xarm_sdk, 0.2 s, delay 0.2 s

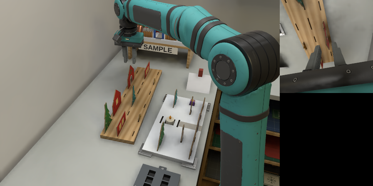R 733 -129 958, 0 0 -100, 82 57 0, 26. Camera -29 444 1497, 62 -51 -60, -64 -77 -1
arm.set_servo_cartesian([733.2, -129.0, 958.3, -179.9, 0.2, 124.5])
arm.set_gripper_position(204)

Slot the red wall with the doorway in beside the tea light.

arm.set_servo_cartesian([733.3, -128.9, 939.5, -179.9, 0.1, 124.5])
